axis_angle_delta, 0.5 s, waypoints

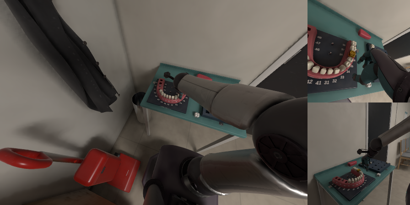R 447 139 902, 0 0 -100, 92 -40 0, 22, tips 15 21 124, 16 73 125, 6 44 74, -10 41 66, -21 39 60. Base. Camera 8 178 1416, 52 19 -83, 34 -94 0

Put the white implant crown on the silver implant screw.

position: -5.1 -11.8 -2.4; rotation: 0.00 0.01 1.00 24.2; gripper: 2.6; thumb: 0.0 -0.2 0.0; index: 0.0 0.2 0.0; ring: 0.0 0.0 0.0; little: -0.1 0.0 -0.1
base: 0.0 0.0 0.0
